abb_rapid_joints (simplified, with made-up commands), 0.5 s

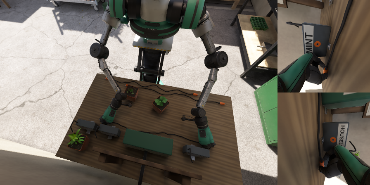R joints 50 24 -75 69 -6 -71 35, 598 -216 13, 16 -73 -67, 97 23 -1, 4, tips 15 32 124, 16 58 125, 7 44 67, -10 40 59, -21 40 54. L joints 36 43 -50 68 -8 -48 31, 596 462 13, 13 70 -71, -99 10 -8, 2, tips 13 -35 124, 17 -60 126, 6 -44 65, -10 -41 57, -22 -41 52. Torso joints 342. Base. Camera 795 106 837, -48 -15 -86, -24 97 -3
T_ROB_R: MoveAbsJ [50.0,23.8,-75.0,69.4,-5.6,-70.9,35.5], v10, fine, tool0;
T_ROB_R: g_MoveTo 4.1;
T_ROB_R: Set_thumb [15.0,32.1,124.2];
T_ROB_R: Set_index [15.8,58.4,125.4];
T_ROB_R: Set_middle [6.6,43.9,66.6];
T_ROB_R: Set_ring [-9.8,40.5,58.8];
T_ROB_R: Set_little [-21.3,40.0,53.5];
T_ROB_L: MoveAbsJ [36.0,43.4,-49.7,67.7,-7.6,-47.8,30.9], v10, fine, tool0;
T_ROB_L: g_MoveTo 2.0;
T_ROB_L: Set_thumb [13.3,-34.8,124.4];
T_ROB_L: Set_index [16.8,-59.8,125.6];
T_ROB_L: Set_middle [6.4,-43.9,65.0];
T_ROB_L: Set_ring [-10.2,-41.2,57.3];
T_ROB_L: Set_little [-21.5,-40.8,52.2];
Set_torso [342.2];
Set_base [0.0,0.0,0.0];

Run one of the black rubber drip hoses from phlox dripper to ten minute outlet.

T_ROB_R: MoveAbsJ [52.1,27.3,-74.2,75.6,0.6,-73.3,31.1], v50, fine, tool0;
T_ROB_R: g_MoveTo 0.0;
T_ROB_R: Set_thumb [16.0,42.4,121.6];
T_ROB_R: Set_index [16.9,49.7,122.8];
T_ROB_R: Set_middle [6.6,45.0,63.2];
T_ROB_R: Set_ring [-9.8,41.4,56.9];
T_ROB_R: Set_little [-21.4,41.0,51.2];
T_ROB_L: MoveAbsJ [36.4,48.1,-50.0,77.1,1.1,-51.3,23.3], v80, fine, tool0;
T_ROB_L: g_MoveTo 0.0;
T_ROB_L: Set_thumb [16.5,-46.6,121.5];
T_ROB_L: Set_index [17.6,-48.3,122.4];
T_ROB_L: Set_middle [6.4,-44.9,63.0];
T_ROB_L: Set_ring [-10.0,-42.9,55.5];
T_ROB_L: Set_little [-21.3,-41.3,51.0];
Set_base [0.0,-0.2,0.0];
